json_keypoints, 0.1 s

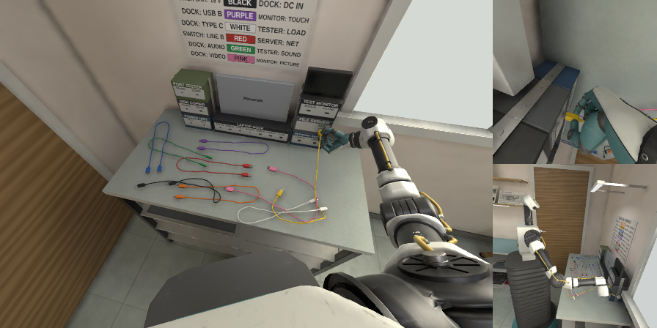R 576 -446 919, 78 63 -1, -1 -2 -100, 2, tips 17 35 106, 18 58 108, 7 45 62, -10 43 56, -22 42 51. Base. Head -13 52. Camera 69 -22 1490, 59 -13 -80, -22 -98 0
{"arm": {"points": [482.5, -521.5, 920.4, 576.2, -446.2, 929.7, 576.0, -446.6, 907.7], "thumb": [16.7, 34.5, 106.2], "index": [18.2, 58.0, 108.5], "middle": [6.7, 45.0, 62.5], "ring": [-9.9, 43.1, 56.2], "little": [-22.0, 41.6, 50.7]}, "base": [0.0, 0.0, 0.000], "head": [-0.222, 0.915]}

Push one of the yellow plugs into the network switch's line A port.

{"arm": {"points": [490.4, -525.3, 922.8, 584.0, -450.0, 931.2, 583.9, -450.4, 911.2], "thumb": [19.7, 54.1, 93.7], "index": [23.5, 36.9, 92.5], "middle": [6.7, 44.2, 63.0], "ring": [-10.1, 42.9, 56.0], "little": [-21.7, 41.6, 50.6]}, "base": [0.2, 0.1, 0.000], "head": [-0.223, 0.914]}
